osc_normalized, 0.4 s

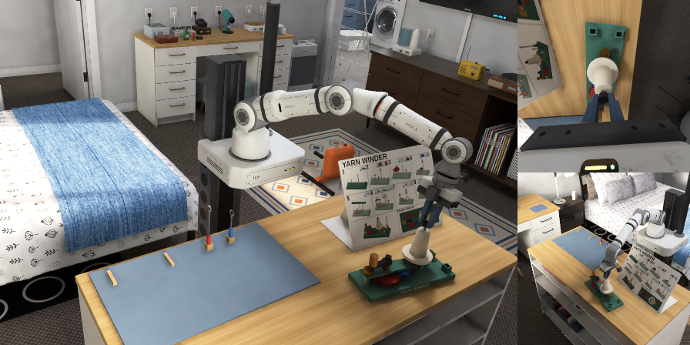R 769 149 1064, 0 -21 -98, 100 1 0, 17. Base. Camera 1436 -959 1811, -71 52 -47, 56 83 8

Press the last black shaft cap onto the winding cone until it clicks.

[0.000, -0.002, -0.078, 0.000, 0.000, 0.000, 1.00, 0.000, 0.000, 0.000]
